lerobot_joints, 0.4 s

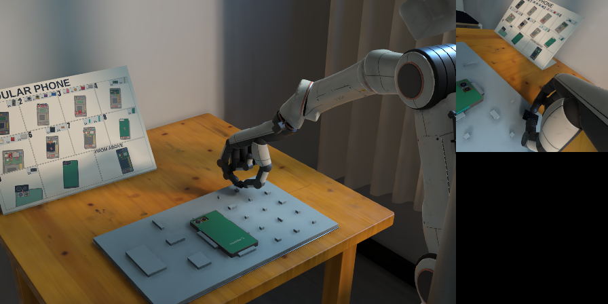R joints -1 17 104 36 47 -74, 648 152 778, -9 19 -98, 83 56 3, 5, tips 24 47 155, 26 84 156, 9 62 91, -14 58 81, -31 59 74. Torso joints 283. Camera -494 671 1511, 82 -35 -45, -39 -92 0
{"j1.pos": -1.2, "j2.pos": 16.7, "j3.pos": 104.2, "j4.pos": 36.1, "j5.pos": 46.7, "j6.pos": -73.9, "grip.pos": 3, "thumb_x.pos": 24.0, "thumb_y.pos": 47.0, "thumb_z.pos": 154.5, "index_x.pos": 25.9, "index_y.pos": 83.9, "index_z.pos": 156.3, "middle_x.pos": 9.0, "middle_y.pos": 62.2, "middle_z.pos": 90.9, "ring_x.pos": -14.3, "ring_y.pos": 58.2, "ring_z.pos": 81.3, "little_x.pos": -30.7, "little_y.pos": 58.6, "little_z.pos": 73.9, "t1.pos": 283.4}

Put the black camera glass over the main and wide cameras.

{"j1.pos": -10.9, "j2.pos": 7.7, "j3.pos": 111.9, "j4.pos": 25.8, "j5.pos": 33.1, "j6.pos": -46.9, "grip.pos": 0, "thumb_x.pos": 24.7, "thumb_y.pos": 51.9, "thumb_z.pos": 152.3, "index_x.pos": 26.6, "index_y.pos": 78.9, "index_z.pos": 154.6, "middle_x.pos": 9.0, "middle_y.pos": 63.2, "middle_z.pos": 89.9, "ring_x.pos": -14.2, "ring_y.pos": 59.9, "ring_z.pos": 79.9, "little_x.pos": -30.4, "little_y.pos": 59.1, "little_z.pos": 72.8, "t1.pos": 283.4}
